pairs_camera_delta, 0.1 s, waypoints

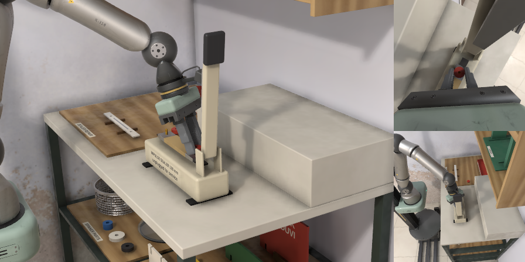R -4 33 1436, 34 93 17, -50 33 -80, 25. Base. Camera 645, -4 -93 -36

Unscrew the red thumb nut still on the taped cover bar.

rotation rx=-0.8 ry=-20.7 rz=-7.4 grip=-10 | base forward=+0 left=+0 turn_left=+0.0
